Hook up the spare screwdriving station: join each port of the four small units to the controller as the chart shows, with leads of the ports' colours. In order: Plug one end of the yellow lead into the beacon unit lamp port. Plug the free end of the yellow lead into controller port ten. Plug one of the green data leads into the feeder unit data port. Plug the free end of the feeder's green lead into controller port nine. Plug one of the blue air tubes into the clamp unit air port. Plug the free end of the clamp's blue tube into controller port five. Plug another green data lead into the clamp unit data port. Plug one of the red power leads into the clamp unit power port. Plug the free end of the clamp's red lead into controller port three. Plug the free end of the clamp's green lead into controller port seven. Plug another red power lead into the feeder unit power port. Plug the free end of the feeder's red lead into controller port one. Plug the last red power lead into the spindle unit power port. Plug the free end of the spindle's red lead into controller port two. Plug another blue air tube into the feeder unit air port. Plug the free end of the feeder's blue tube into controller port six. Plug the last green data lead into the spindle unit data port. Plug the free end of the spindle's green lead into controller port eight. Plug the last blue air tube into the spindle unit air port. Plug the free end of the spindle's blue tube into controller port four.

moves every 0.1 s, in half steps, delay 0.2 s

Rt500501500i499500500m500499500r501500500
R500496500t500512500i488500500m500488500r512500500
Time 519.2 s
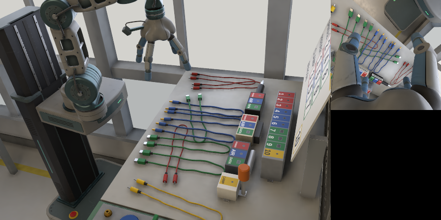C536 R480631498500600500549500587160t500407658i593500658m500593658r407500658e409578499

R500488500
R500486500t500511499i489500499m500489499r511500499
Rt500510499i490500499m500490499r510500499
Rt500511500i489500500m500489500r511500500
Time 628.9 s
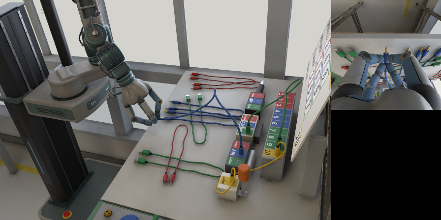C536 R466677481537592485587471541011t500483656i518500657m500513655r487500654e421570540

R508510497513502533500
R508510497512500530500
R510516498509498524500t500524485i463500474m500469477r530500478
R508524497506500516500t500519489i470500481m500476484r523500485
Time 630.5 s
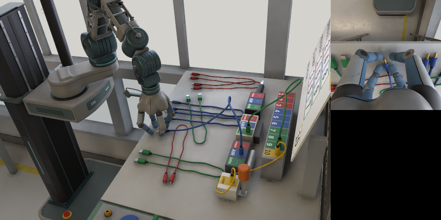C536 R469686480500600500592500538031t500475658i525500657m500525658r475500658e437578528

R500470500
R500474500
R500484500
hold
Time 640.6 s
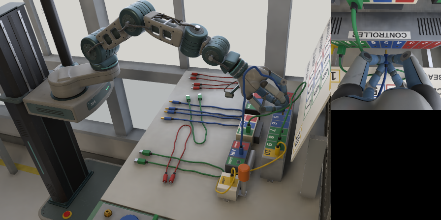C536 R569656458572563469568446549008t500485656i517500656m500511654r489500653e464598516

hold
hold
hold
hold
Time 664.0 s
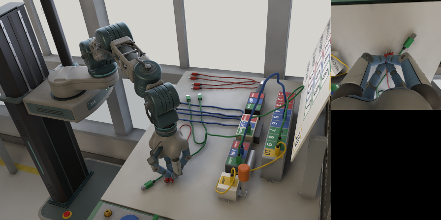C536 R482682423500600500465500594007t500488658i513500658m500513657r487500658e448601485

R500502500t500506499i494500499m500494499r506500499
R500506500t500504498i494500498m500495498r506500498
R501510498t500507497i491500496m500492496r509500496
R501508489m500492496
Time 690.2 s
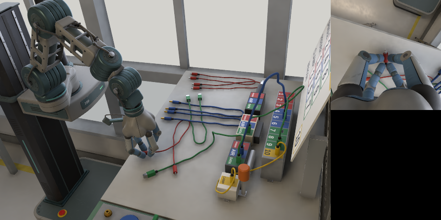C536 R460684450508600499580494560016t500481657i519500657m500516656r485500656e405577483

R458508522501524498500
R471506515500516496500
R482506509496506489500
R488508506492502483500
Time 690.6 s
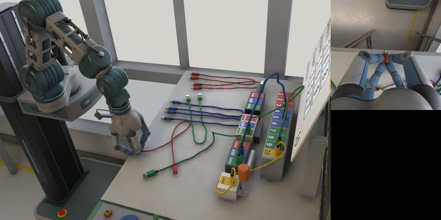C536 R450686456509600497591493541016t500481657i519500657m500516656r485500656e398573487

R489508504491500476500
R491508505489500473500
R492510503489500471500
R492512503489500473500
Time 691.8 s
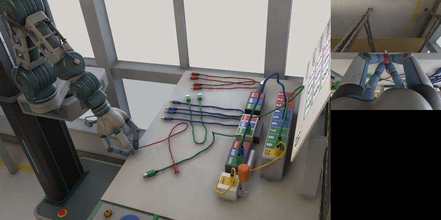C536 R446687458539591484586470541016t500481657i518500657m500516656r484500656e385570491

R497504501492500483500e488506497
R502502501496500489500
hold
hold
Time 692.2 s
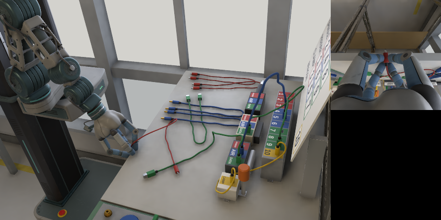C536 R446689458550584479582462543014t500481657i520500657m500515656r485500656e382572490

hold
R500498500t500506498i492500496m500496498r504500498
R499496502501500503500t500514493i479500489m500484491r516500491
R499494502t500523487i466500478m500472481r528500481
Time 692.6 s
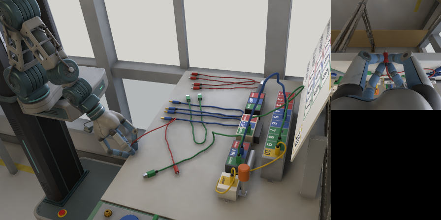C536 R446689458551583479581460543015t500481657i520500657m500515656r485500656e381572490

R500492500501500503500t500527483i461500472m500469477r530500477e486500507
R498484499501500503500t500525484m500472478e475500510
R497474501502500505500i461500471e473494516
R503464499502500505500e474492517
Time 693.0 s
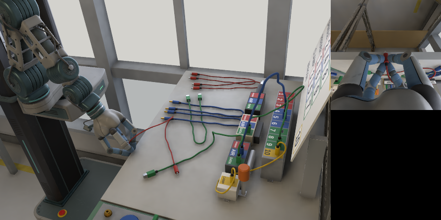C536 R446687458550584479582462543006t500484656i518500657m500508653r493500652e380572491

R512462497503500504500
R525460490500500500500
R539462483498500495500
R541470484497500492500
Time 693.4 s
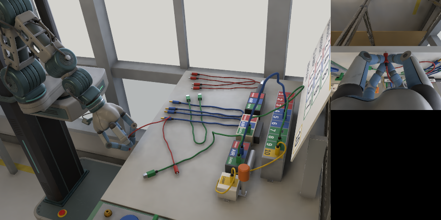C536 R446681458548586480583464542006t500484656i518500657m500509653r492500652e374570494

R530478488497500492500
R517488492
R505496498
hold
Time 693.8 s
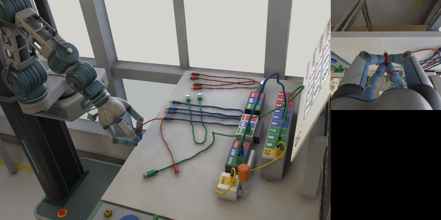C536 R454674454551583479581461543006t500484656i518500657m500509653r492500652e375570494

hold
hold
R513480495
R528458493
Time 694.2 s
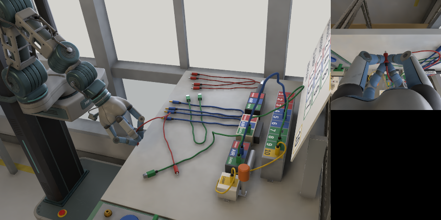C536 R455673454552583479581460543006t500484656i518500657m500509653r492500652e375570494

R552446493501500498500
R577448496500500496500
R598466504501500494500
R607484513501500494500
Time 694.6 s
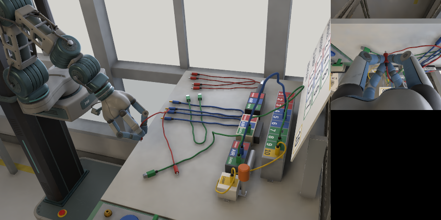C536 R460666453552583479581460543006t500484656i518500657m500509653r492500652e376569495

R611492517500500491500
R611494517500502491500
R611494517500502491500
R611496513500500491500
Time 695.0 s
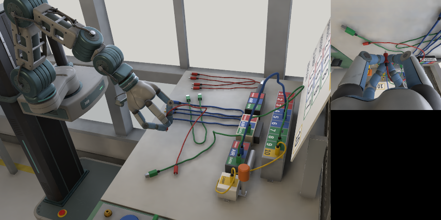C536 R483661455556580480579456543006t500484656i518500657m500509653r492500652e390571493

R608498505500500491500e575532491
R602500495500500491500
R593502482501500494500
R587506470500500496500
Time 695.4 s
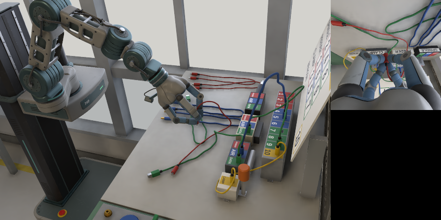C536 R507660457560577480577451542006t500484656i518500657m500509653r492500652e407577491

R578510457
R569512448
R554516450
R538522461
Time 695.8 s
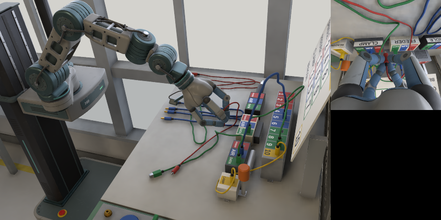C536 R526661452562576480575449542006t500484656i518500657m500509653r492500652e422585488

R523526469
R516526476
R507518486
R503506495
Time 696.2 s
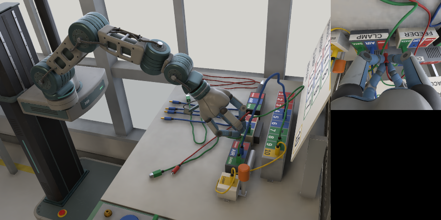C536 R535666443562576480575449542006t500484656i518500657m500509653r492500652e432593483

hold
hold
hold
hold
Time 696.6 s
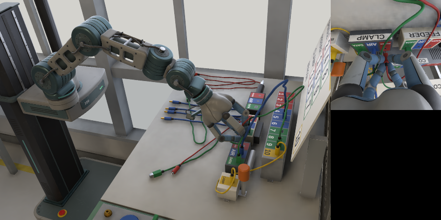C536 R536668441563575480575449542006t500484656i518500657m500509653r492500652e433595482

hold
hold
R503506499
R505514498
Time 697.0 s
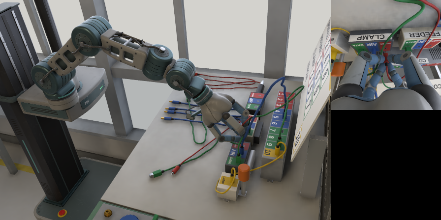C536 R536668441563575480575449542006t500484656i518500657m500509653r492500652e433595482

R505516498501500503500
R503512499
R503508499500500500500
R505504498
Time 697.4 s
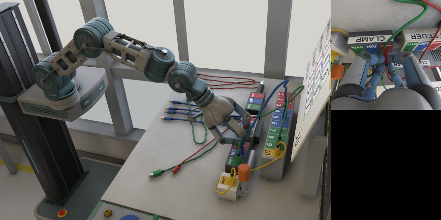C536 R537670441562576480576449542006t500484656i518500657m500509653r492500652e434596482

R505504498
R505504498
R503508499
R500510500
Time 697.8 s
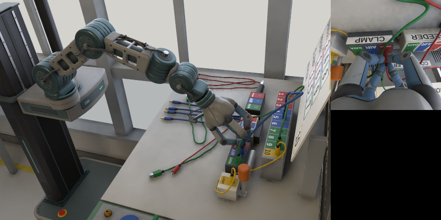C536 R538671441562576480575449542006t500484656i518500657m500509653r492500652e435597481

R498510499
hold
hold
R501514498500500500500
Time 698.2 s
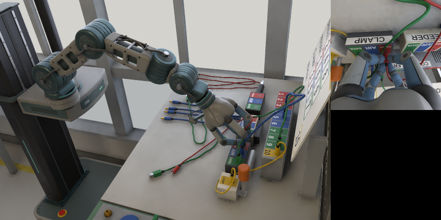C536 R538672441563575480575449542006t500484656i518500657m500509653r492500652e436597481

R503520499501500498500
R504524497501500498500
R504526497501500498500
R504526497
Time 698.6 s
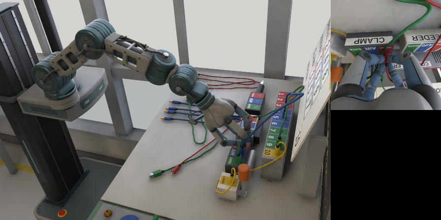C536 R538672441564574479574448542006t500484656i518500657m500509653r492500652e436597481

R503522499
R498512499
R496504500
R498502499
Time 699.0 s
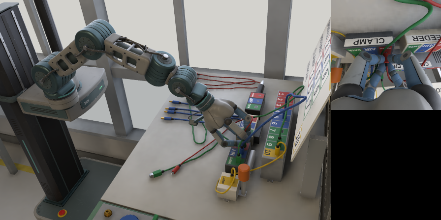C536 R538673441564574479574447542006t500484655i518500657m500509653r492500652e436598481

R498502499
hold
hold
R501508498499500497500
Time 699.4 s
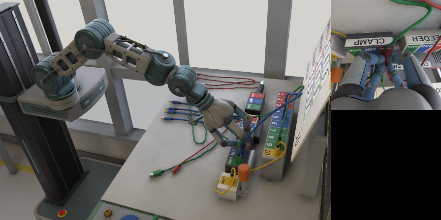C536 R538673441564574479574448542006t500484655i518500657m500509653r492500652e435597481

R501516498498500495500
R501522498499500493500
R504526497500500496500
R504526497501500498500
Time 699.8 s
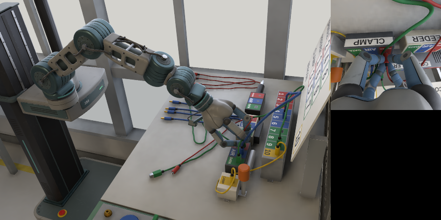C536 R538673441566572478572446543006t500484655i518500657m500509653r492500652e435597481

hold
R501512498
R498506499
R497500501
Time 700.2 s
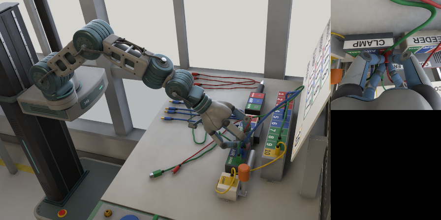C536 R538674441568570478571444543006t500484655i518500657m500509653r492500652e434597481

R496496500
hold
R498496499
hold
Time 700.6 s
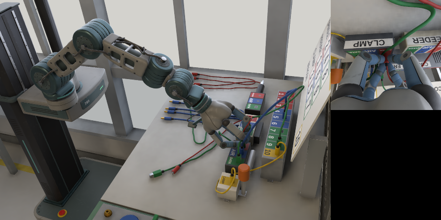C536 R537673441567571478572445543006t500484655i518500657m500509653r492500652e434597481

R498496499
hold
R498500499
R500504500i462500472
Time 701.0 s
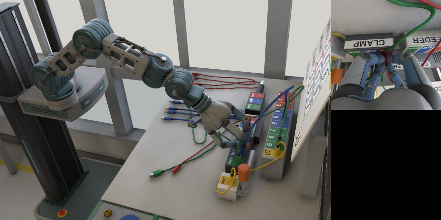C536 R537673441567571478571445543006t500484655i518500657m500509653r492500652e433596481

R500502500t500517490i471500481m500480485r518500487
R500500500t500503498i490500494m500499498r499500499
Rt500493502i505500501m500513504r485500505
Rt500491502i507500501m500517505r481500506
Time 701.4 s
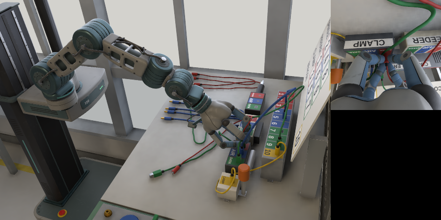C536 R537673441568570478571445543007t500484656i518500657m500510653r492500652e434597481

Rt500491502i507500501m500518505r480500507
R498500499t500492502i504500500m500513503r482500505
R492492498t500493502i501500500m500509502r485500504
R482482500t500493502r487500503e478488501
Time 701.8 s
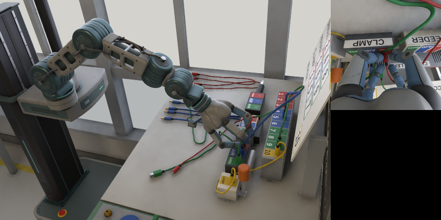C536 R537673441568570478571445543028t500478656i525500658m500525658r480500656e433596481

R474466503i499500500m500503500e468480503
R469456505499496502500t500503499i494500498m500493497r506500498
R463462503494486508500t500513495i484500493m500480492r521500492
R463478498491476515500t500521490i473500485m500468484r534500483
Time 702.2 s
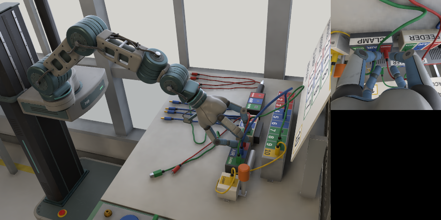C536 R533668442568570478571445543041t500471658i525500658m500531659r468500659e430594482

R466492493489470519500t500521489i472500482m500468482r533500481
R468498492489468519500t500492504i512500506m500510505r489500505
R468500492489468519500m500513507r485500508
R468500494489470519500i515500507
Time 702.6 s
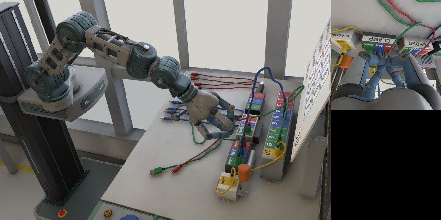C536 R525664441563576485568456559004t500488651i508500650m500511651r491500650e424590481

R468500494488470521500t500496502
R470498493488470521500
R470500493489470519500
R468500492489470519500
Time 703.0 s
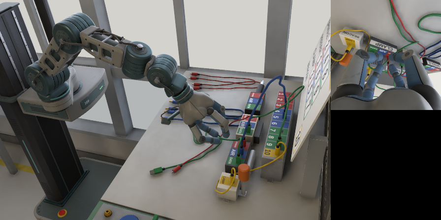C536 R518664440554584491557472577028t500476657i523500657m500523657r477500657e422589478

R467500491488470521500
R468500494488468521500
R469500494489468519500
R469500494489470519500
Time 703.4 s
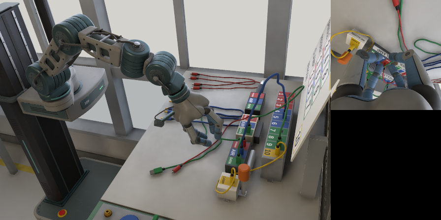C536 R511664438542590494541487590028t500476657i524500657m500523657r477500658e422590477

R469500494488470521500
R469500494488470521500
R468500492488470521500
R467502491489470519500
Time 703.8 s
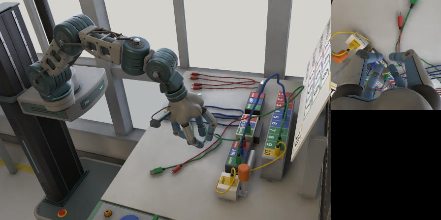C536 R504664437530595495520499598028t500476657i524500657m500523657r477500658e423590476

R464512492492472523500
R460526492495474524500
R458548491501482525500
R456564490507490523500
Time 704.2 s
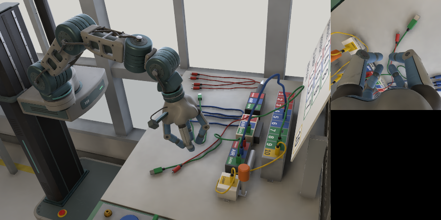C536 R496666435517598493497507600028t500476657i524500657m500523657r477500658e424590477

R465560490509496519500e516534481
R475546493507498512500e511532481
R486524496504500506500
R496508500
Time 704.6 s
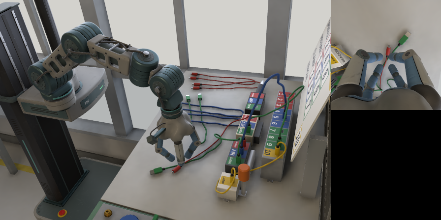C536 R487678433502600499489501599028t500476657i524500657m500523657r477500658e427595474

hold
hold
R496502494504506497500
R494506490511510492500
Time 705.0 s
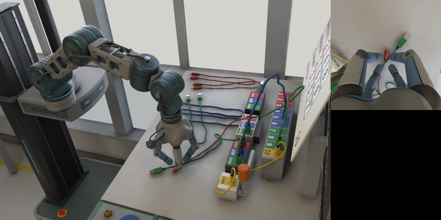C536 R486680433500600500489500599028t500476657i524500657m500523657r477500658e428597473

R487508485515514487500
R484510483517518484500
R485508484517516484500
R490508489513512486500
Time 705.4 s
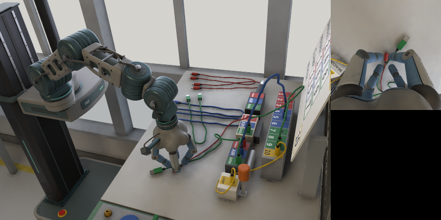C536 R484682431507600507497493600028t500476657i524500657m500524657r477500658e425598469

R495516496508508493500
R499522502
R506516510
R515506516
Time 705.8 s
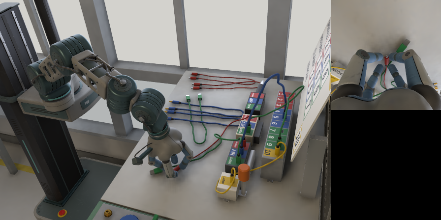C536 R483684430515598513505486599028t500476657i524500657m500524657r477500658e420599463

R519500520
R518500517
R510500511
hold
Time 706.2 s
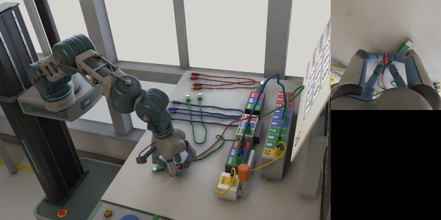C536 R486686433515598513504486599028t500476657i524500657m500524657r477500658e422599464

hold
hold
R501502498
Rt500505500i495500500m500495500r505500500
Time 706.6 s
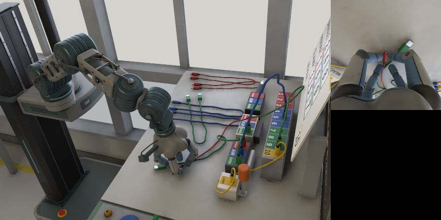C536 R487686434515598513505486599028t500476657i524500657m500524657r477500658e423599465

hold
R500502500t500505500m500495500r505500500
Rt500501499i498500499m500498499r503500499
R500500500t500502499i497500498m500497498r504500498
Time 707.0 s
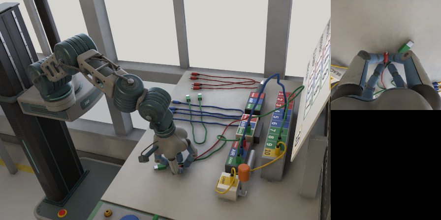C536 R487686433515598513505486599021t500480657i521500657m500520658r480500658e423599465

R499490502501502498500t500503499i495500498m500496498r505500498
R497480501501504498500
R492482503500512500500r502500499
R487492505500522500500
